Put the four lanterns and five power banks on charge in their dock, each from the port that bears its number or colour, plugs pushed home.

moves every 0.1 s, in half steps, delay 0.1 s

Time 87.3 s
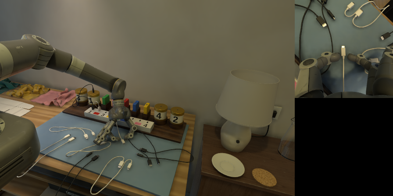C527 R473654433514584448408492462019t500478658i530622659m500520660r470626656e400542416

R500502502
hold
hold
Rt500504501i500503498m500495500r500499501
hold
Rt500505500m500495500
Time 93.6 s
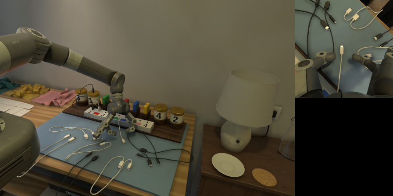C527 R472645435515585449408493462044t500466658i530625657m500533660r470625657e397536416

R500492502
R500498500
hold
hold
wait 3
R503514496500498500500t500504500m500494500
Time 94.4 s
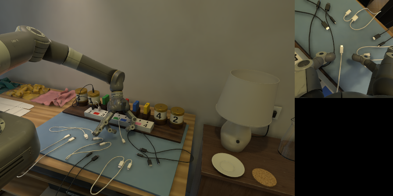C527 R472643436515584449408493462045t500465658i530625657m500533660r470625657e397535416

R505526495500496500500t500510500m500488500
R507532495500494500500m500492500
R505532497500494500500t500504499i500499501m500497499r500499501
R503528496i500500499m500497500r500499500
R502520498t500502500m500496500
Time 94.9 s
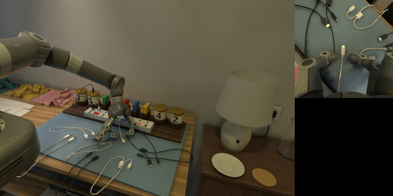C527 R473651435517584449410492458028t500473658i530624657m500524660r470625657e398539416

R500516498i500501499r500501499
R500512500t500504500
R500508500t500502499i500503497m500497499r500503497
Rt500505497i500499500m500492496r500499501
Rt500500499i500503497m500499500r500502498
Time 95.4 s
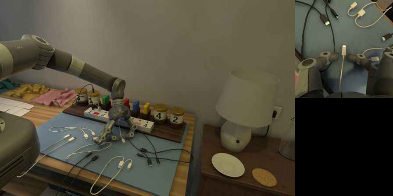C527 R473653435516584449410491458020t500475658i530621660m500519659r470623659e399542416

Rt500504499i500502498m500495498r500499500
Rt500501501i500508493m500505502r500503497
Rt500501501i500505496r500505495
Rt500500501i500505496r500504496
R498504502t500500501i500502498m500502501r500504495
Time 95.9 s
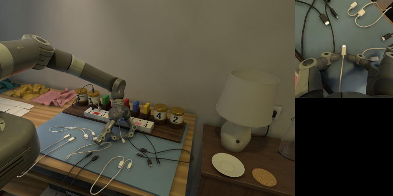C527 R473653435515584449410491458018t500478657i530623658m500519659r470623659e400542416

Rr500505495
R497504504r500505494
Rr500506493
Ri500503497r500506493
Rt500499501r500506492
Rt500501501i500502498m500498500r500505493
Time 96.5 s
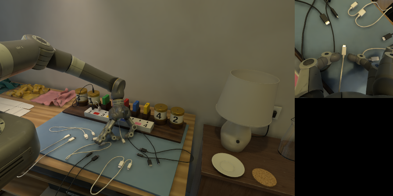C527 R473654435516584449410491457019t500478658i530623659m500520660r470623658e400542416

Rt500505500m500495500r500503497
R496504501r500501499
Rm500495500
Rt500504500m500495500
Rt500503500m500495500
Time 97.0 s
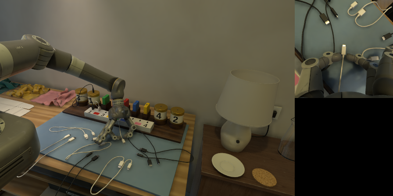C527 R473654435516584449410491457009t500482658i530622660m500515660r470623658e400542416

Rt500504500m500495500
Rt500500499m500499499
Rt500504497i500501499m500493496r500499500
Rt500507496i500497502m500487493r500496504
Rt500510494i500494505m500485491r500492507
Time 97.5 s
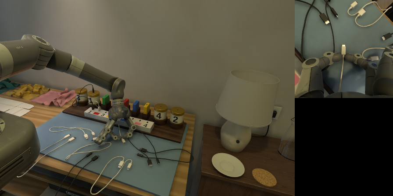C527 R473654435515584449410491457005t500483658i530621661m500512660r470623659e400542416

Ri500493506r500490508
Ri500494504m500485491
Ri500495503
Ri500496503r500491507
Ri500493504r500492507
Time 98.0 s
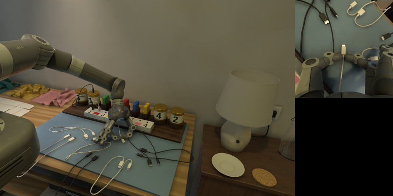C527 R473653435515584449410490457005t500484658i530609669m500512660r470622659e400542416

R502496500
R502484500i500497501r500492506
R502470500i500496502r500492506
R502462500t500509495i500495502r500492506
R500462500t500507496i500494503m500489494r500492505e480480496
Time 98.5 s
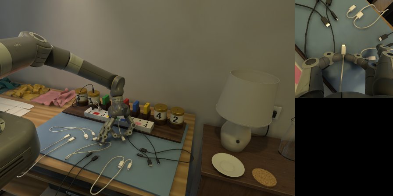C527 R473649435516584449410492458005t500484658i530602673m500512660r470614665e398539416

R500466500t500505497i500495502m500492496r500492505
R500474500500500500500i500495502r500492505
R500482500r500492505
R500490500r500492504
hold
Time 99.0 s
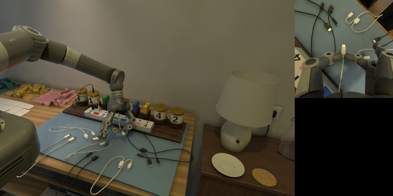C527 R473641435517585449410492458005t500483659i530595676m500512661r470602673e395534415

hold
R500482502502498502500r500496501
R499458506505496507500
R499436508508492512500
R500420510512488514500
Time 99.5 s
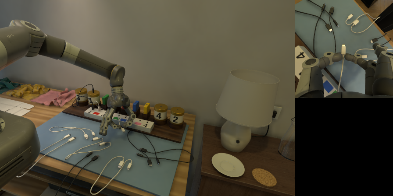C527 R473635436515586452411490455005t500483659i530594676m500512661r470595676e395530415

R500410512515486519500t500506497m500490495
R500408514517484521500t500507496m500489494
R500416520518482522500t500508495m500487493
R497426528519482520500t500509495m500486492
R495438542519482520500t500510494m500485491
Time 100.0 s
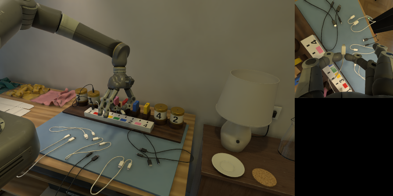C527 R472612441504595468422483440005t500483659i530594676m500512661r470594676e395507412

R492452555521482520500
R493468564521480518500
R492480568522480516500
R490490569523482516500t500509494m500486492
R489498571523482516500t500510494m500485491
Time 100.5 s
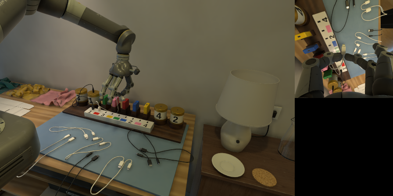C527 R469602458492599487438485423005t500483659i530594676m500512660r470594676e404495409

R489500573524480514500
R488500577526480515500
R488500581526482515500
R487506585526482513500
R486524587527482511500
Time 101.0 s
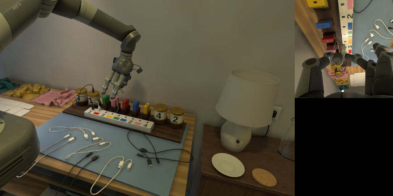C527 R465601480478597507455496411005t500483659i530594676m500512660r470594676e415497410

R487546583525484509500
R491572563517490507500
R495588540511496504500
R498574520
R501548504
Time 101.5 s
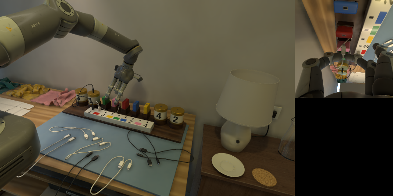C527 R463618498471594518465508407005t500483659i530594676m500512660r470594676e426512413

R500528498
R505520497t500509495m500487493r500500501
R509512497t500506496m500491495r500499501
R511508496t500505497m500493496
R516502493r500499500
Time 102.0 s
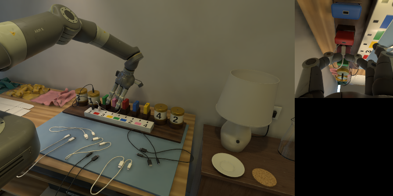C527 R464624498471594519465508407005t500483659i530594676m500512660r470594676e428518414

R516500493
R513498494r500501500
R509498496
hold
R500498500
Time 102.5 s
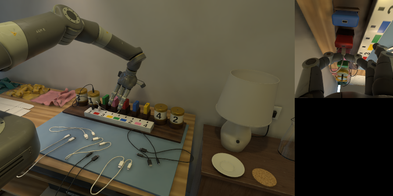C527 R467624496471594520465508407005t500483659i530594676m500512661r470595676e430518414

R498490500
R496482499
R498476500
R500476500
R500486500
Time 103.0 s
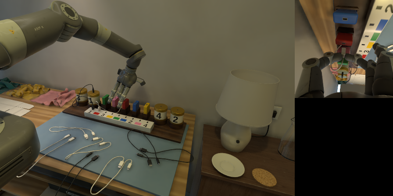C527 R467620496471594520465509407005t500483659i530594676m500512661r470595677e429515414

R500496498
hold
R500500500
Rt500506496i500501500m500491495r500500499
Rt500508495m500489494
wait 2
Ri500499500
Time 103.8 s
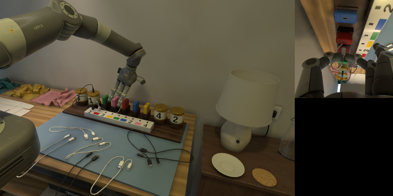C527 R467619496471594519465508407005t500483659i530594676m500512661r470595676e429514413

hold
Rr500500501
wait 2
R509500496506498503500
R519502493511498506500
R524502490513498508500t500509495m500487493e519500495
R522500492513500508500t500508495m500488493e519498495
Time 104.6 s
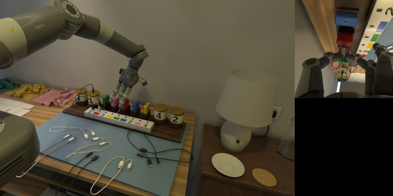C527 R469619495468592524465512407005t500483659i530594676m500512661r470595677e431514413

R511504496
R500504500
R496504501500498500500
hold
hold
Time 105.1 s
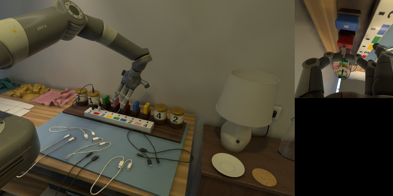C527 R471620495465589528466515407005t500483659i530594676m500512661r470595677e433514412

hold
R500502500
R498504500
R498504500
R498502500
R498504498
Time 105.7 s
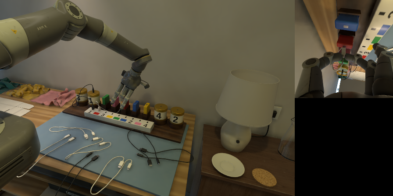C527 R471620495465589528466515407005t500483659i530594676m500512661r470595677e433514412

hold
R500506500499502496500t500509495m500486492
R502508502497502491500t500511494m500484490
R500508502493502482500t500512493m500481489
R502508500488504474500t500513492m500479487
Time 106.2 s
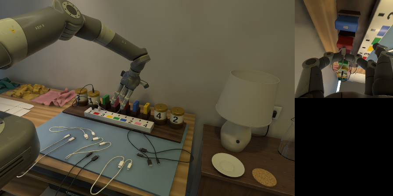C527 R471621494470591527466516407005t500484658i530594676m500512661r470595677e431514413

R500508502485506471500t500515491m500477486
R502510502483506469500t500516490m500476484
R504512501483506469500
R504512501485504471500
R500512502489502482500
